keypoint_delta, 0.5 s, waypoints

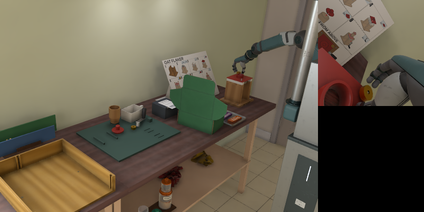R 572 625 2070, 11 97 21, -62 -10 78, 43, tips 16 18 124, 21 76 125, 4 76 125. Base. Camera 1613, 2 40 92, 100 -5 0

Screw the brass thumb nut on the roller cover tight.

R492503499522495502506501501t500500500i500500500 B500500500
